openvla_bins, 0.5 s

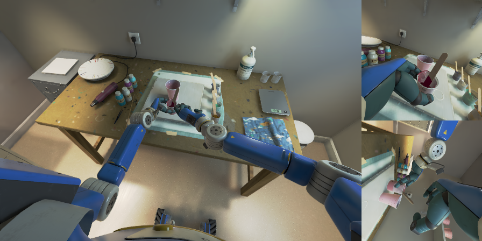R 37 -60 725, 10 -51 86, -95 -29 -6, 32, tips 16 14 109, 16 79 109, 6 44 74. L -53 -74 855, 76 7 65, 40 74 -55, 47, tips 15 -14 124, 21 -76 125, 4 -76 125. Camera 789, 0 -60 -80

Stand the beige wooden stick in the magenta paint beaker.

135 141 117 128 128 128 85 128 128 128 128 128 128 128 128 128 113 115 175 128 114 109 86 128 128 128 128 128 128 128 128 128
